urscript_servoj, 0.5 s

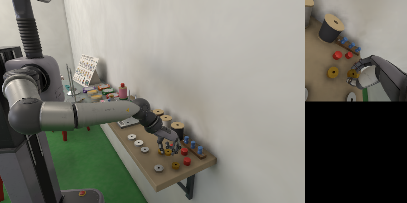R joints 85 64 87 91 -116 -52 41, 586 -287 41, 0 0 -100, 100 -8 0, 21, tips 13 22 104, 20 55 105, 5 55 105, -8 34 50. Torso joints 758. Base. Camera 491 -835 462, 7 92 -38, 100 -7 -1
servoj([1.4837, 1.1192, 1.5197, 1.5935, -2.0262, -0.9152, 0.7233])
rq_move(190)
set_thumb([0.013, 0.022, 0.104])
set_index([0.020, 0.055, 0.105])
set_middle([0.005, 0.055, 0.105])
set_ring([-0.008, 0.034, 0.050])
set_torso([0.758])
set_base([0.000, 0.000, 0.0000])

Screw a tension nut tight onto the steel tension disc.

servoj([1.5282, 1.1331, 1.5344, 1.6698, -1.9949, -0.9675, 0.6988])
rq_move(238)
set_thumb([0.014, 0.037, 0.100])
set_index([0.019, 0.047, 0.103])
set_middle([0.004, 0.048, 0.102])
set_ring([-0.008, 0.035, 0.048])
